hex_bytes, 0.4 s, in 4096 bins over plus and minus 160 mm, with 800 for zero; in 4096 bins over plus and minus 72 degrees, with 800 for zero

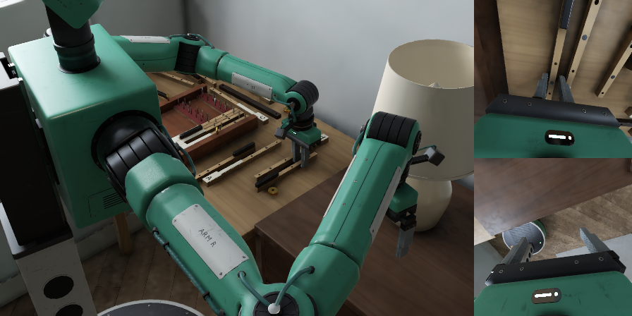R 217 766 761, 0 100 0, 49 0 -87, 110. L 124 1023 1303, 0 100 0, -63 0 78, 22. Base. Camera 1824, -3 61 79, 100 5 0

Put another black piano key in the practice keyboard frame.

8008008008008008000008017FF80D80B7F77F3FF3800800800
